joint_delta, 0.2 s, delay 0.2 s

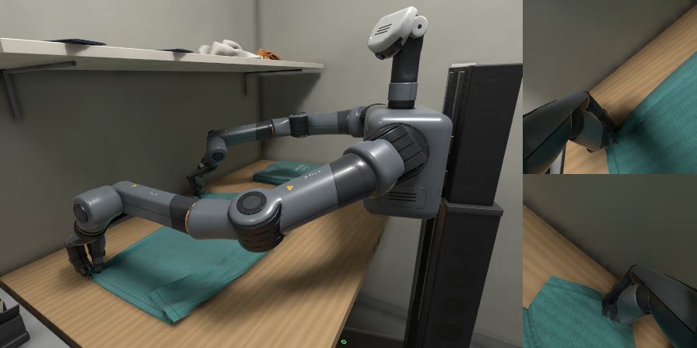R joints 77 40 -74 54 -120 58 -127, 748 -143 818, 0 0 -100, 97 -24 0, 0, tips 16 40 124, 24 50 125, 6 50 125, -13 48 121. L joints 55 47 -40 56 67 -55 -3, 762 354 818, 0 0 -100, -97 24 0, 0, tips 16 -37 124, 24 -51 125, 6 -52 125, -13 -48 121. Torso joints 553. Base. Camera 155 822 1251, 30 -90 -31, -95 -30 -3

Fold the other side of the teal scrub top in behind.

R509518500533504518511500t508541476i498474486m500486492r500500500 L495512505520500490507500t508458477i498526486m500514492r500500500 B500500500
